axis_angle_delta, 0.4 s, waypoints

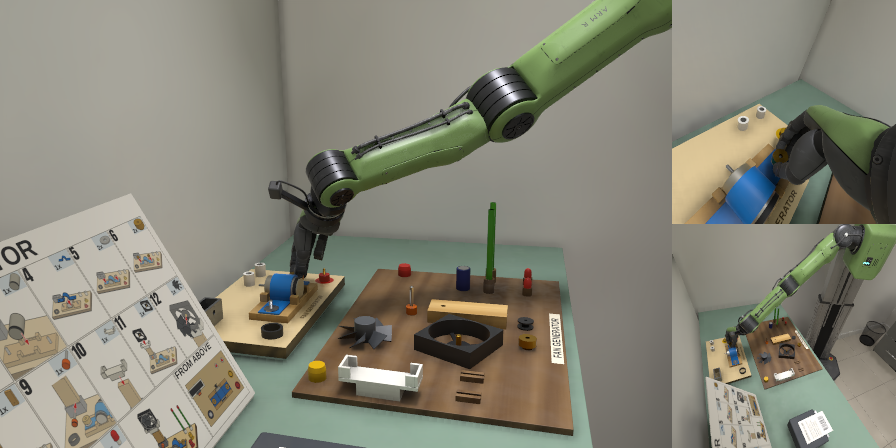R 380 -685 58, 18 -18 -97, -73 -69 -1, 15, tips 15 31 124, 24 63 124, 7 60 124, -10 43 56. Base. Camera 1095 57 428, -71 -65 -27, -67 75 -3

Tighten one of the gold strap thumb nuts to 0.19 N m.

position: 0.1 -0.1 0.0; rotation: -0.78 -0.33 0.53 0.2; gripper: 0.1; thumb: 0.1 0.6 -0.1; index: 0.0 -0.2 0.0; middle: -0.1 -0.2 0.0; ring: 0.0 -0.1 0.0
base: 0.0 0.0 0.0
